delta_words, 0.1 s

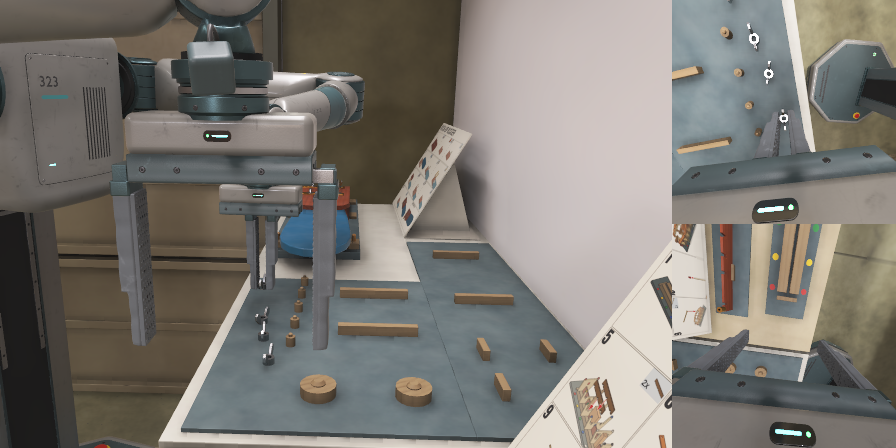R -79 184 398, 0 100 0, -100 0 3, 128. L -119 319 878, 0 100 0, -100 0 9, 15. Base. Camera 360, 0 24 97, 100 -2 0

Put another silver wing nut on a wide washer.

R right 0 tipaway 0 L right 6 up 30 away 55 tipaway 1 ccw 5 close 15 B500500500
